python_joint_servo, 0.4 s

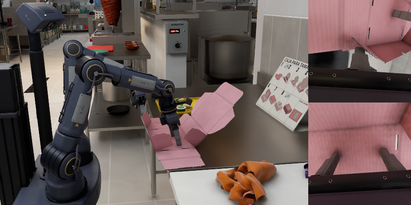R joints -50 35 -31 86 -6 59 21, 504 -38 817, 21 2 -98, 7 -100 0, 90. L joints -7 1 -15 113 24 59 -14, 391 172 842, 19 -62 -76, 5 -76 64, 0. Torso joints 277. Base. Camera 293 -1348 1366, 9 95 -28, 99 -10 -2
right.servo_j([-0.866, 0.610, -0.536, 1.509, -0.108, 1.025, 0.363])
right.gripper.move(0.090)
left.servo_j([-0.119, 0.022, -0.258, 1.975, 0.423, 1.036, -0.250])
left.gripper.move(0.000)
torso.move(0.277)
base.move(0.000, 0.000, 0.000)

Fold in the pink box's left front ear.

right.servo_j([-0.860, 0.619, -0.535, 1.520, -0.106, 1.009, 0.361])
left.servo_j([-0.187, 0.156, -0.196, 1.837, 0.437, 1.043, -0.127])
